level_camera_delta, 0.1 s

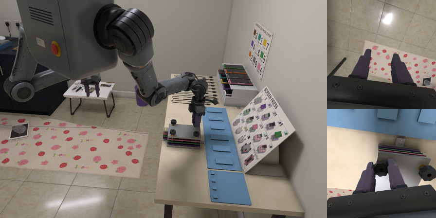R 200 736 1088, 0 100 0, 23 0 -97, 29. L -370 640 1204, 2 100 0, -100 2 -2, 44. Base. Camera 828, 2 52 86, 100 -3 0

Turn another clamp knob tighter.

R500500501500500500511 L500500500
